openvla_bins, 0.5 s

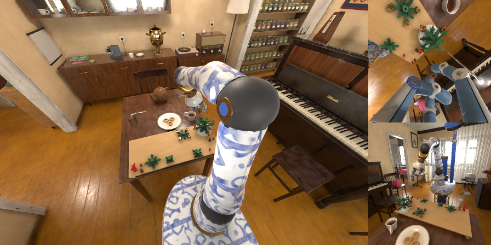R 82 -71 690, 35 44 83, 74 -67 5, 23, tips 0 28 102, 14 4 146, -14 8 147. Base. Head -18 47. Camera 778, 0 -68 -73

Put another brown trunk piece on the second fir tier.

164 52 120 129 129 129 16 128 128 128 128 128 128 128 128 128 128 128 128 128 128
